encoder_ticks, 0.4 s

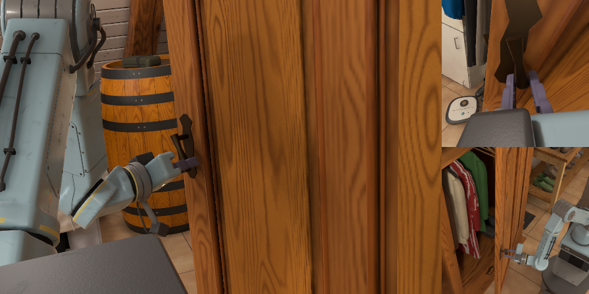R joints 21 44 9 115 -154 98 98, 573 -298 1008, 34 -94 -1, -81 -30 51, 21. Torso joints 518. Base. Camera -331 -98 1322, 92 -28 -29, -31 -95 -9
2289,2547,2146,3355,292,3166,3167,21,518,0,0,2048

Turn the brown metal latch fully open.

2274,2537,2119,3369,297,3153,3102,0,518,0,0,2048
